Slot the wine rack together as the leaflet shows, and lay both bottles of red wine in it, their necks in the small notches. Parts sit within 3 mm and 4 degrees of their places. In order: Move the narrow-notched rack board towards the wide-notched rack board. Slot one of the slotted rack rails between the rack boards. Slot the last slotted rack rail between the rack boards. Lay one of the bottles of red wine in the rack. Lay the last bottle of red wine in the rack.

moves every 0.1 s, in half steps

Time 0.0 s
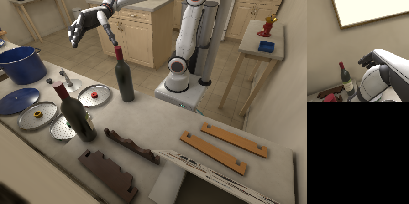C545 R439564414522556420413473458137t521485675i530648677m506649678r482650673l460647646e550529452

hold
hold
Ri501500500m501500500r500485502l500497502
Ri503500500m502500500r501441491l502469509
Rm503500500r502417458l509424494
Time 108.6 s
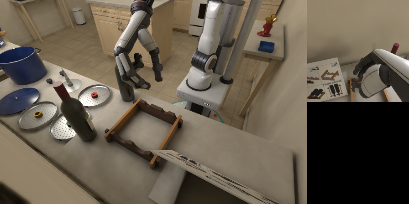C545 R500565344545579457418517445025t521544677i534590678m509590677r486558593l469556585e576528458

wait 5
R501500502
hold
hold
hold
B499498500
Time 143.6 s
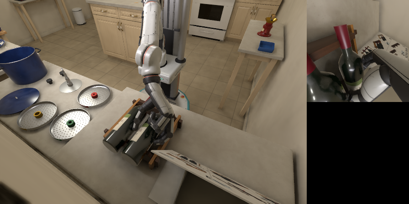C545 R493623334449568447585530456076t522518677i534616678m509615678r486558591l469557581e503542480

Rr500500503l501500502
Rr500500502l501500502
Ri500498500
R501486502t499500500l501499502
R507468499
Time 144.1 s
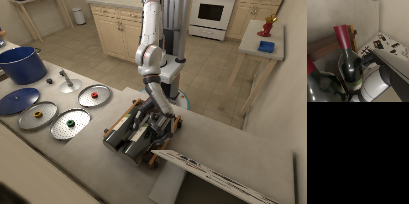C545 R494623334449568447585530456076t522518677i534616678m509615678r486557594l470556584e503542480

R513446500
R515432503i499497499
R523432520i500500499
R530440545i500501500
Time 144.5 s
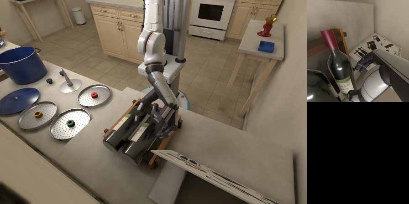C545 R497610335449567447585530456075t521518677i533613678m509615678r486557594l470555585e504540483

R534442560
R529442556
R520450542
R513464530
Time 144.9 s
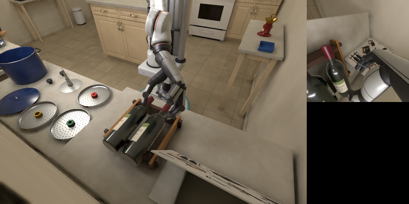C545 R504598346449567446585529456075t521518677i534615678m509615678r486557594l470555585e506534495

R508478517
R503490508
hold
hold
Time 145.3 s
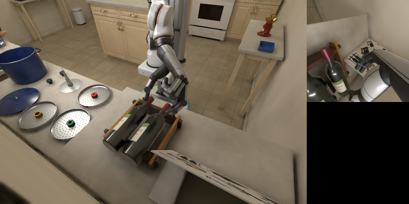C545 R505596347449567447585530456075t521518677i534614678m509615678r486557594l470555585e506534496

hold
hold
hold
hold
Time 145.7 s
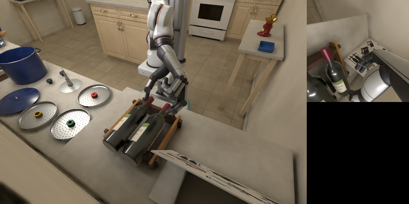C545 R505596347449568447585530456075t521518677i534614678m509615678r486557594l470555585e506534496

hold
hold
